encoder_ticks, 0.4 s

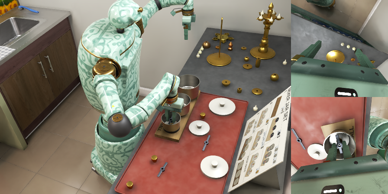R joints 93 64 -77 130 129 -119 23, 403 -262 86, -1 -1 -100, -99 13 1, 19. L joints 108 83 -73 123 155 -137 95, 385 384 187, 0 0 -100, 0 100 0, 110. Torso joints 231. Base. Camera 627 -1250 1061, -25 73 -63, 96 25 -9
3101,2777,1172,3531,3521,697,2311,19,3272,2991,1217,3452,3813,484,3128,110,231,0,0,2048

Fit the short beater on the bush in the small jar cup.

3065,2778,1170,3532,3473,722,2294,0,3273,2991,1217,3453,3814,483,3129,110,231,0,0,2048
